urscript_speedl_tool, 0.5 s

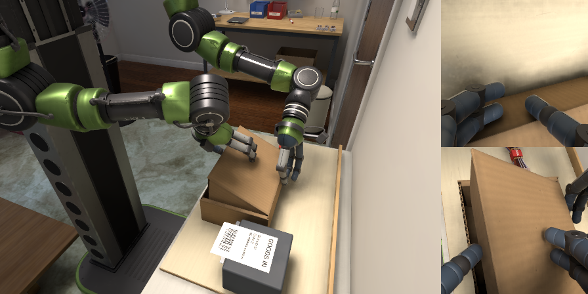R 36 429 544, 52 80 30, 80 -35 -49, 63, tips 0 -40 146, 12 38 147, -12 43 146. L 164 478 508, -2 95 -32, -57 -28 -77, 20, tips 0 19 146, 12 -18 147, -12 -18 146. Base. Camera 1333, -1 60 80, 100 2 0

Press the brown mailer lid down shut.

speedl(in_tool([-0.004, -0.006, 0.007, 0.11, -0.02, 0.05]), a=5) # right
rq_move(159) # right
set_thumb([0.000, 0.006, -0.001]) # right
set_index([0.000, -0.010, 0.000]) # right
set_middle([0.000, -0.002, 0.000]) # right
speedl(in_tool([0.000, 0.000, 0.000, 0.00, 0.00, 0.00]), a=5) # left
rq_move(214) # left
set_thumb([0.000, -0.001, -0.002]) # left
set_index([0.000, 0.000, 0.000]) # left
set_middle([0.000, 0.000, 0.000]) # left
set_base([0.000, 0.000, 0.000])
